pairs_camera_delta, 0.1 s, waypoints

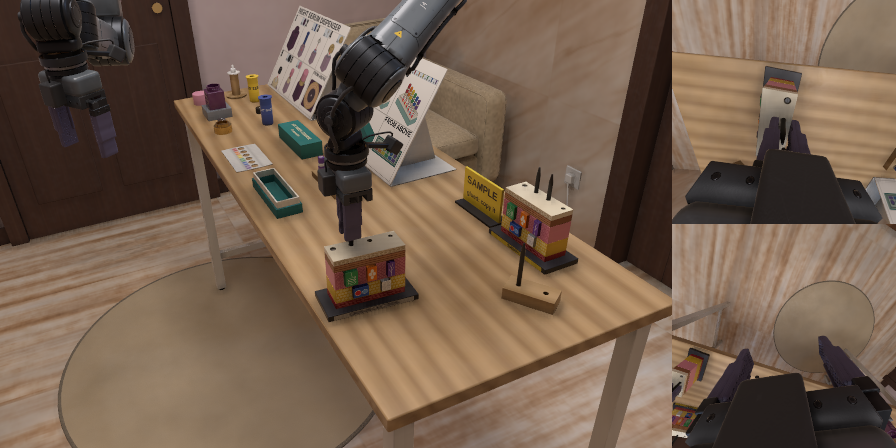R -420 -137 994, 5 86 51, -84 -24 48, 94. L 23 9 990, 5 86 51, -32 -47 82, 16. Base. Camera 1481, -5 -86 -51

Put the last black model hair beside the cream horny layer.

R: position x=+0 y=+0 z=+0 | L: position x=-1 y=-24 z=-15 | base forward=+0 left=+0 turn_left=+0.0
